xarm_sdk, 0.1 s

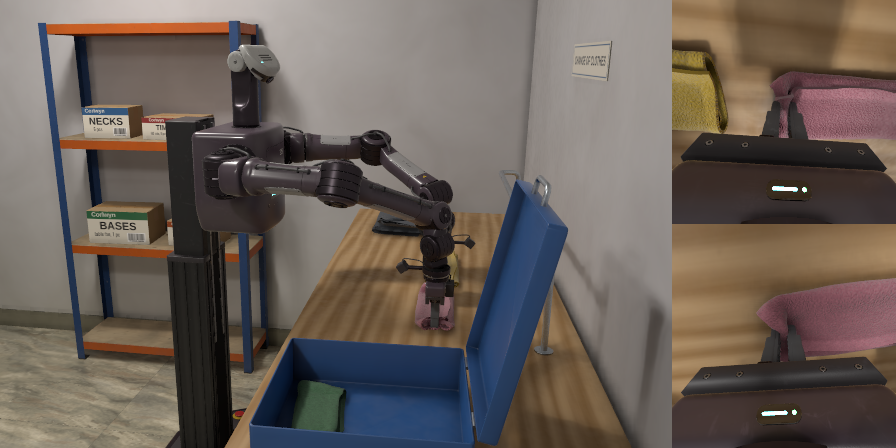R 580 -109 19, 1 7 -100, 0 100 7, 9. L 578 106 21, 1 -7 -100, 0 -100 7, 10. Base. Camera 616 -1601 674, -19 95 -26, 98 19 0
right.set_servo_cartesian([579.9, -108.8, 18.8, 175.9, 0.6, 179.9])
right.set_gripper_position(71)
left.set_servo_cartesian([578.4, 106.4, 20.6, 176.1, -0.5, 0.3])
left.set_gripper_position(78)
base.move(0.0, 0.0, 0.0)

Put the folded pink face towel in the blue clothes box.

right.set_servo_cartesian([579.6, -109.9, 13.8, 176.3, 0.4, 179.8])
right.set_gripper_position(34)
left.set_servo_cartesian([577.7, 107.2, 15.3, 176.3, -0.2, 0.2])
left.set_gripper_position(40)
base.move(0.0, 0.1, 0.0)
